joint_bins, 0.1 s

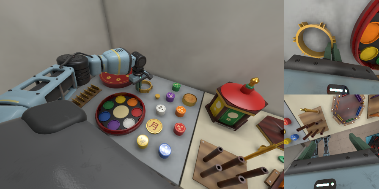R joints 131 64 -85 124 -73 102 -119, 389 -290 282, 1 1 -100, 0 -100 -1, 110. L joints 102 41 -92 59 87 -77 -86, 614 377 24, 0 0 -100, -96 26 0, 5. Torso joints 430. Base. Head 34 46. Camera 168 45 541, 57 39 -72, 56 -83 0

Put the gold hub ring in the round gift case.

128 128 128 128 128 128 128 255 131 130 129 132 128 124 129 0 128 128 128 128 128 128
